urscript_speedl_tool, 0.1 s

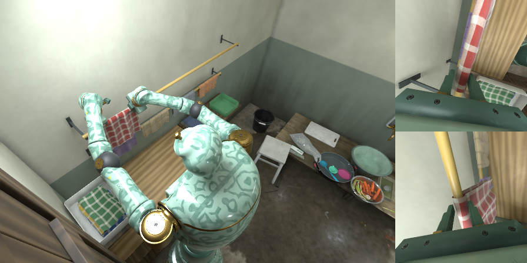R -335 821 862, -48 77 42, 58 64 -51, 32. L -472 820 712, -19 97 18, 73 26 -63, 31. Base. Camera 2275, 3 76 65, 100 -4 0

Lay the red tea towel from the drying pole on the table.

speedl(in_tool([-0.002, -0.003, -0.003, 0.00, 0.00, 0.00]), a=5) # right
rq_move(188) # right
speedl(in_tool([-0.003, 0.004, 0.000, 0.00, 0.00, 0.00]), a=5) # left
rq_move(190) # left
set_base([0.000, 0.000, 0.00])
